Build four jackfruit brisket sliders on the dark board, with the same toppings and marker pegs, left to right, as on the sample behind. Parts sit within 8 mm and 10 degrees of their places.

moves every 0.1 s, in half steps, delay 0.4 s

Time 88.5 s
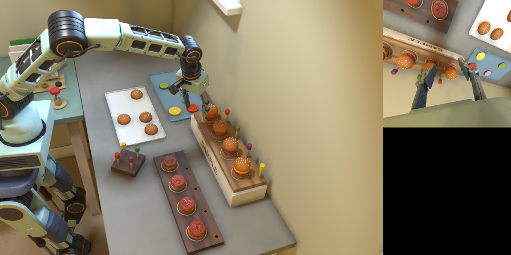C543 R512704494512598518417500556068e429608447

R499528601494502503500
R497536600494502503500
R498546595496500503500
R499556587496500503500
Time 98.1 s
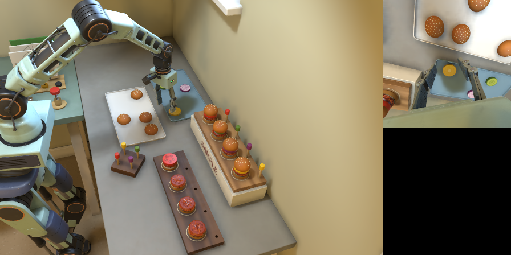C543 R481740541504600505423500564066e433618482

R488506607
R488508607502502500500
R488508607
R490512593502502498500
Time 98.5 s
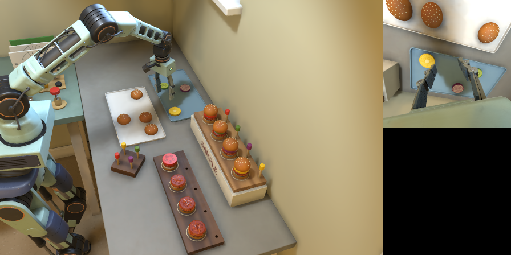C543 R479741562504600505424500565066e433625493

R492518574
R496518546
R499512520
R501504504
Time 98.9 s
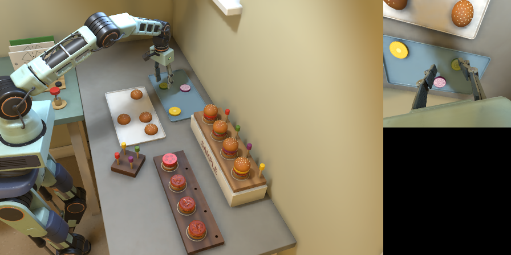C543 R477743585504600505425500566066e431639509

R502502500
hold
hold
hold
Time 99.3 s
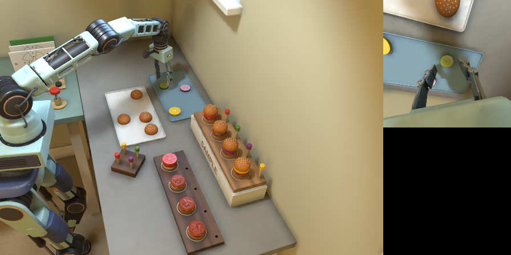C543 R476746593505600505425500567066e428650518

R500508498
R500518498
R502528500
R502530500
R500524500
